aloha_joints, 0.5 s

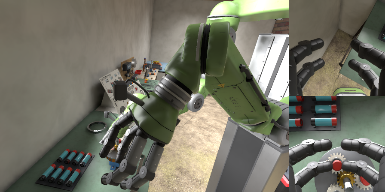R joints -12 -5 36 71 132 90 -76, 605 -175 105, 49 -25 -83, -46 -89 0, 11, tips 18 -14 131, 18 13 130, -18 14 130, -18 -14 130. L joints 0 -13 83 58 142 114 -128, 620 199 347, 57 0 -82, 0 -100 0, 39, tips 19 28 146, 18 -28 147, -18 -28 147, -18 28 146. Torso joints 815. Base. Camera 652 404 564, -32 -87 -36, -94 32 8
[0.003, -0.227, 1.453, 1.011, 2.484, 1.996, -2.231, 0.31, 0.019, 0.028, 0.146, 0.018, -0.028, 0.147, -0.018, -0.028, 0.147, -0.018, 0.028, 0.146, -0.211, -0.094, 0.637, 1.233, 2.309, 1.570, -1.332, 0.09, 0.018, -0.014, 0.131, 0.018, 0.013, 0.130, -0.018, 0.014, 0.130, -0.018, -0.014, 0.130, 0.815, 0.000, 0.000, 0.000]

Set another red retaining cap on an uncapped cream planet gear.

[0.003, -0.227, 1.453, 1.011, 2.485, 1.996, -2.231, 0.31, 0.019, 0.028, 0.146, 0.018, -0.028, 0.147, -0.018, -0.028, 0.147, -0.018, 0.028, 0.146, -0.213, -0.083, 0.621, 1.219, 2.315, 1.547, -1.314, 0.09, 0.018, -0.013, 0.131, 0.018, 0.014, 0.130, -0.018, 0.009, 0.128, -0.018, -0.009, 0.128, 0.815, 0.000, 0.000, 0.000]
